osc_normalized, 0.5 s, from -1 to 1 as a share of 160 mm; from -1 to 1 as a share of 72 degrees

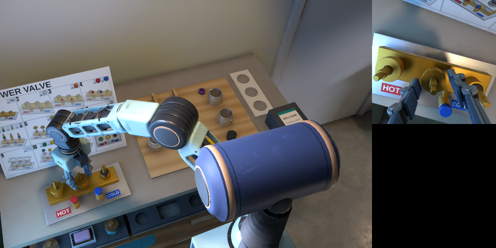R 432 412 72, 0 0 -100, 53 -85 1, 52. Base. Camera -262 390 1193, 55 -27 -79, -39 -92 5

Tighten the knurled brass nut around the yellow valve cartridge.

[0.000, 0.001, -0.002, -0.004, 0.002, 0.831, 0.24, 0.000, 0.000, 0.000]
